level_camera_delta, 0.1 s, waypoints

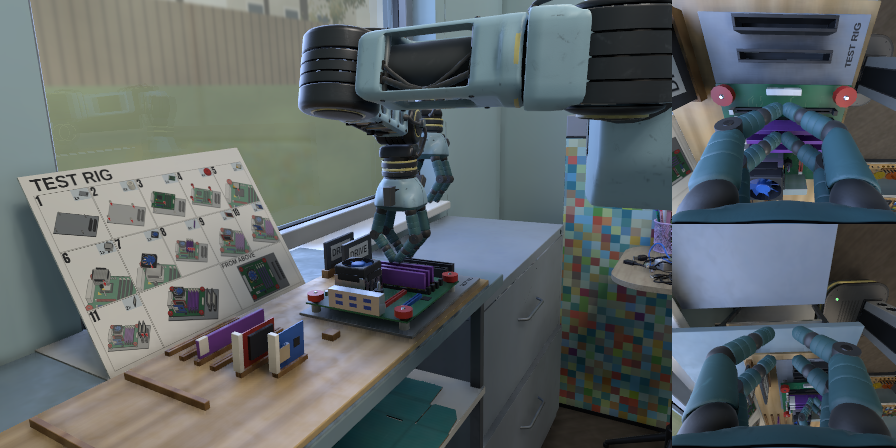R 184 206 1163, -8 99 -11, 81 0 -58, 17, tips 19 -17 131, 19 16 132, -19 17 131, -19 -17 131. L 102 261 913, 0 100 0, 84 -1 -55, 0, tips 19 5 130, 19 -8 130, -19 -9 129, -19 4 129. Base. Camera 342, -1 22 98, 100 5 0

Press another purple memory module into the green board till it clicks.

R499500500500500500499t500501501i500500499m500501500r500500500 L500512499501498500500t500498499i500503499m500503500r500498500 B500500500
